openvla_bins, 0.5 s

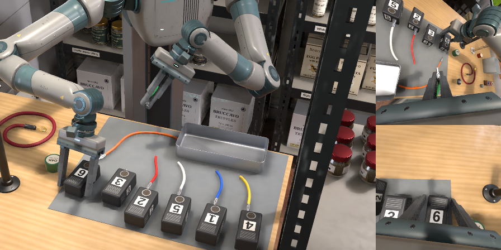R -326 178 1602, -20 93 30, -91 -28 29, 80. L -126 -68 1704, -58 78 25, -80 -48 -36, 9. Camera 1174, 4 -78 -62

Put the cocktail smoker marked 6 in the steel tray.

128 129 127 129 128 128 159 128 128 128 128 128 128 1
